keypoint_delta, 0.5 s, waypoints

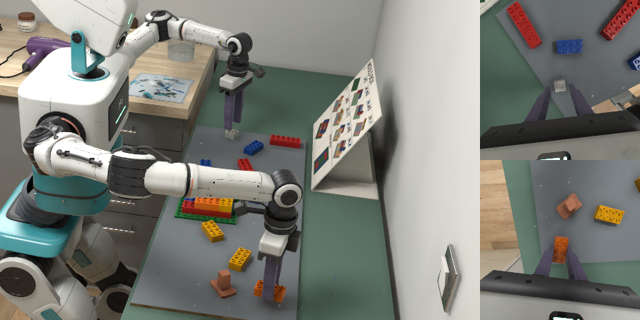R 153 971 1136, 0 100 0, 31 0 95, 30. L 62 963 1907, 0 100 0, -48 0 -88, 48. Base. Camera 1024, 4 50 87, 100 -9 0

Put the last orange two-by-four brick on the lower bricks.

R445465678507500509494499492 L500500500 B500500500
